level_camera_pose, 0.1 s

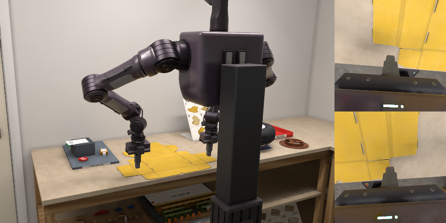R 233 600 1668, -4 100 8, 90 0 44, 0. L -137 599 1485, -4 100 8, 90 0 44, 0. Base. Camera 664, 0 22 98, 100 -1 0
R558650667496600508590500544000 L466650621496600508590500544000 B500500500

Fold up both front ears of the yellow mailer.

R560655667496600508590500544000 L467655622496600508590500544000
